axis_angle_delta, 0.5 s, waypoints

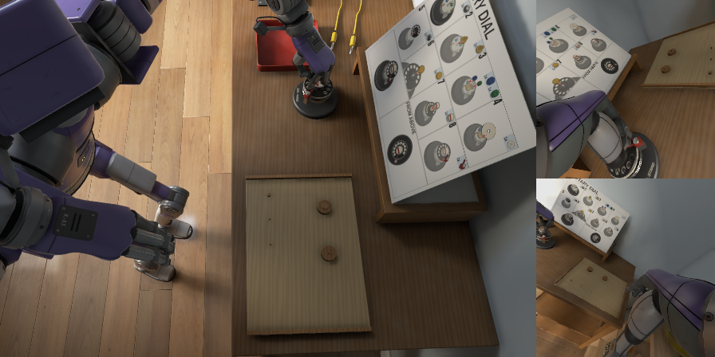R 311 -182 1202, 0 0 -100, 97 25 0, 96, tips 15 -12 123, 21 106 124, 4 106 125, -13 107 122. L 469 333 973, -1 -1 -100, -93 37 0, 0, tips 22 -45 81, 17 -51 126, 6 -43 76, -10 -40 66. Base. Camera 531 -255 1732, -10 39 -92, 95 30 2

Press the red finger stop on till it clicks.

right position: 0.0 0.0 0.0; thumb: 0.0 0.0 0.0
left position: 0.3 -0.1 -2.4; thumb: -0.1 0.0 -0.1; index: 0.0 0.3 -0.1; middle: 0.0 0.0 -0.1; ring: 0.0 0.0 0.0
base: 0.0 0.0 0.0
